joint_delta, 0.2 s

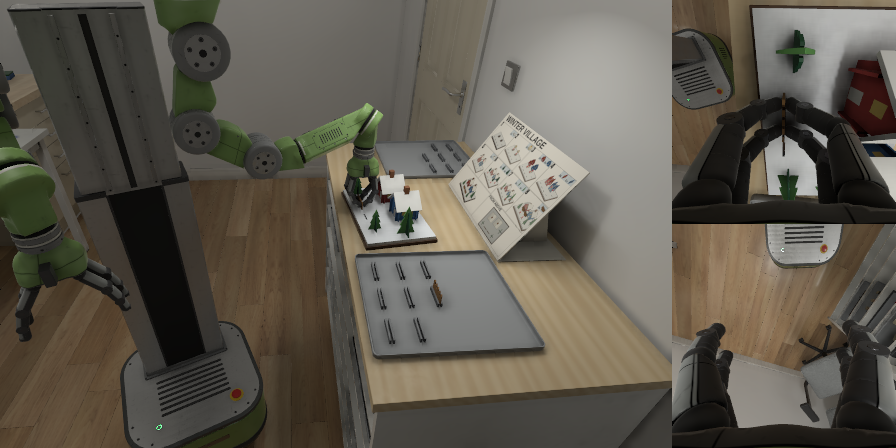R joints -14 -49 90 78 105 165 29, 366 -125 1006, 0 0 -100, 0 100 0, 126, tips 18 -74 147, 18 74 147, -18 74 147, -18 -74 147. L joints 86 -13 57 62 128 136 -64, 104 605 901, -1 0 -100, 28 96 -1, 1, tips 19 8 147, 18 -9 147, -18 -9 147, -18 8 146. Torso joints 772. Base. Camera 982 42 1524, -72 40 -57, 46 89 3

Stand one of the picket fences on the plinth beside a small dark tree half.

L500500499500501499501503t500501499i500498499m500498499r500502499 B500500500
